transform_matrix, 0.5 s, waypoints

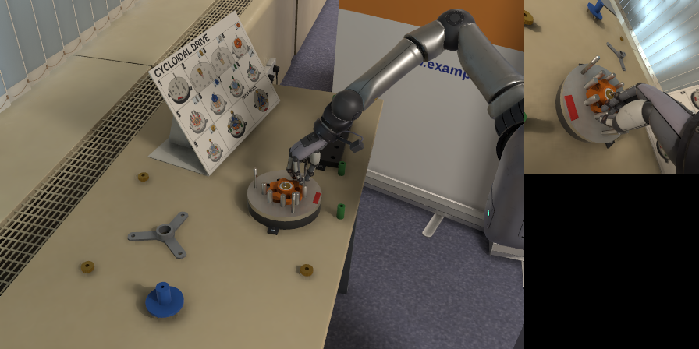R 516 -135 68, 0 0 -100, 87 49 0, 4, tips 12 30 105, 20 45 105, 5 49 106, -8 36 48. Base. Camera 306 917 903, 22 -76 -61, -96 -28 0
matrix: -0.492 0.871 0.003 0.516 0.871 0.492 0.002 -0.135 0.000 0.004 -1.000 0.068; gripper: 0.004; thumb: 0.012 0.030 0.105; index: 0.020 0.045 0.105; middle: 0.005 0.049 0.106; ring: -0.008 0.036 0.048
base: 0.000 0.000 0.000

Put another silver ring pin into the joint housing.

matrix: -0.492 0.871 0.004 0.516 0.871 0.492 0.003 -0.136 0.001 0.005 -1.000 0.090; gripper: 0.017; thumb: 0.012 0.023 0.105; index: 0.020 0.055 0.105; middle: 0.005 0.056 0.106; ring: -0.008 0.035 0.051
